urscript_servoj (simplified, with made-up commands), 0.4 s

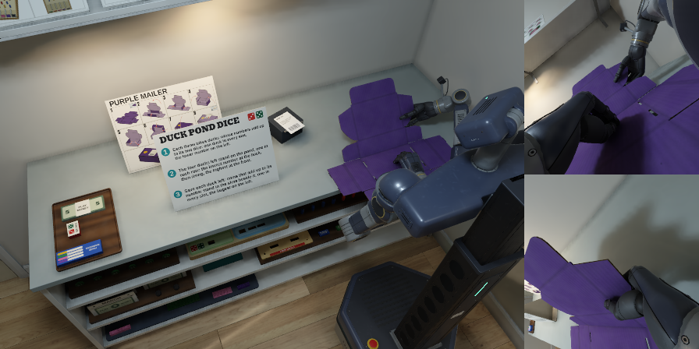R joints 15 38 12 76 52 -102 46, 559 -181 90, -9 98 -19, 78 -5 -63, 0, tips 15 41 124, 20 53 126, 4 53 125, -12 52 122, -28 49 109. L joints 0 21 -88 96 -61 -83 82, 400 -113 12, 71 -10 -70, -69 10 -71, 0, tips 14 -49 121, 22 -52 126, 4 -52 126, -12 -47 121, -28 -49 110. Torso joints 483. Base. Camera -450 803 1290, 60 -21 -77, -35 -94 -1
right: servoj([0.2700, 0.6652, 0.2110, 1.3196, 0.9122, -1.7871, 0.8114])
right: rq_move(255)
right: set_thumb([0.015, 0.041, 0.124])
right: set_index([0.020, 0.053, 0.126])
right: set_middle([0.004, 0.053, 0.125])
right: set_ring([-0.012, 0.052, 0.122])
right: set_little([-0.028, 0.049, 0.109])
left: servoj([0.0031, 0.3619, -1.5372, 1.6828, -1.0622, -1.4488, 1.4369])
left: rq_move(255)
left: set_thumb([0.014, -0.049, 0.121])
left: set_index([0.022, -0.052, 0.126])
left: set_middle([0.004, -0.052, 0.126])
left: set_ring([-0.012, -0.047, 0.121])
left: set_little([-0.028, -0.049, 0.110])
set_torso([0.483])
set_base([0.000, 0.000, 0.0000])

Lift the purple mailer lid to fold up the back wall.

right: servoj([0.2663, 0.6479, 0.2174, 1.3384, 0.9255, -1.7727, 0.7919])
right: set_thumb([0.019, 0.072, 0.108])
right: set_index([0.019, 0.034, 0.117])
right: set_middle([0.005, 0.043, 0.120])
right: set_ring([-0.011, 0.046, 0.119])
right: set_little([-0.027, 0.048, 0.109])
left: servoj([0.0095, 0.3628, -1.5340, 1.6657, -1.0482, -1.4359, 1.4484])
left: rq_move(254)
left: set_thumb([0.016, -0.047, 0.122])
left: set_index([0.021, -0.046, 0.124])
left: set_middle([0.004, -0.046, 0.123])
left: set_ring([-0.012, -0.046, 0.121])
